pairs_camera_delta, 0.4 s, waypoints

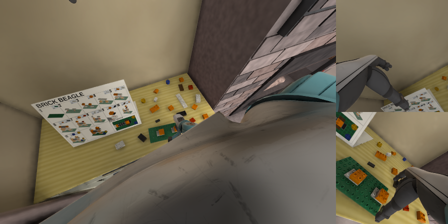R 54 84 672, 0 47 88, -21 -86 46, 71, tips 15 -12 123, 15 106 124, 6 43 77. L -235 -288 258, 0 47 88, 53 75 -40, 96, tips 15 12 123, 21 -106 124, 4 -106 125. Base. Camera 1416, 0 -47 -88

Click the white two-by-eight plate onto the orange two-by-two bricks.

R: position x=+1 y=-5 z=+3 rotation rx=+0.0 ry=+1.1 rz=+2.0 grip=-14 thumb thumb_x=+0 thumb_y=+12 thumb_z=+1 index index_x=+0 index_y=-14 index_z=+1 middle middle_x=+0 middle_y=+1 middle_z=-2 | L: position x=+0 y=+0 z=+0
